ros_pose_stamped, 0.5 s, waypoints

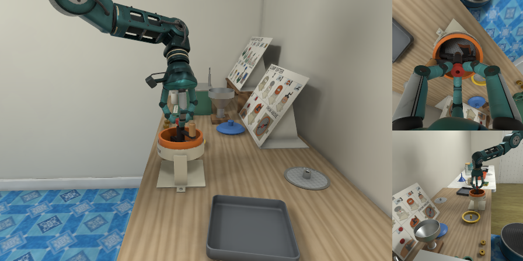R 525 199 178, 0 0 -100, -17 99 0, 22, tips 0 -20 152, 17 10 151, -16 9 150. Base. Camera 537 -489 412, 4 93 -36, 100 -5 0
pose: {position: {x: 0.5249, y: 0.1994, z: 0.1781}, orientation: {x: -0.084, y: 0.996, z: -0.001, w: 0.001}}
gripper: {position: 0.0221}
thumb: {thumb_x: 0.0000, thumb_y: -0.0197, thumb_z: 0.1516}
index: {index_x: 0.0174, index_y: 0.0101, index_z: 0.1509}
middle: {middle_x: -0.0157, middle_y: 0.0091, middle_z: 0.1503}
base: {forward: 0.0000, left: 0.0000, turn_left: 0.000}

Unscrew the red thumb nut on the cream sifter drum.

pose: {position: {x: 0.5248, y: 0.1997, z: 0.1790}, orientation: {x: -0.472, y: 0.882, z: -0.001, w: -0.001}}
gripper: {position: 0.0068}
thumb: {thumb_x: 0.0000, thumb_y: -0.0057, thumb_z: 0.1446}
index: {index_x: 0.0011, index_y: -0.0001, index_z: 0.1420}
middle: {middle_x: -0.0005, middle_y: -0.0001, middle_z: 0.1422}
